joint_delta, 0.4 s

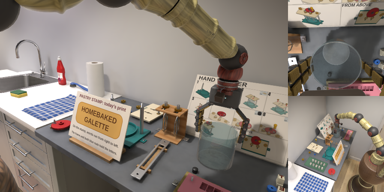R joints 30 52 14 54 0 61 -30, 708 -388 105, -2 0 -100, 1 -100 0, 128. Torso joints 339. Base. Camera 75 -489 448, 78 53 -33, 57 -82 3

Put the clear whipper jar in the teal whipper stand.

R500497499500500503500490
